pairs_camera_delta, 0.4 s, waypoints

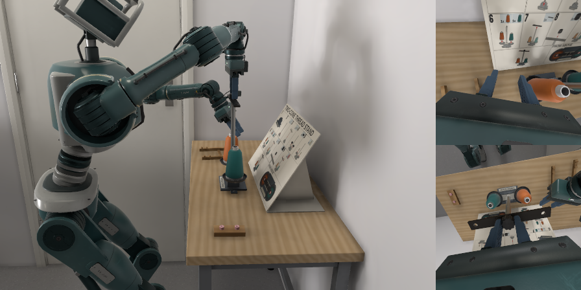R 55 -176 1274, 0 94 33, -13 -33 94, 26. L 85 -53 1499, 56 82 11, -29 32 -90, 44. Base. Camera 594, 1 -94 -33

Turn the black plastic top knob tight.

R: position x=+0 y=+1 z=+1 rotation rx=-0.1 ry=+49.2 rz=+17.7 grip=-26 | L: position x=+0 y=+0 z=+0 | base forward=+0 left=+0 turn_left=+0.0
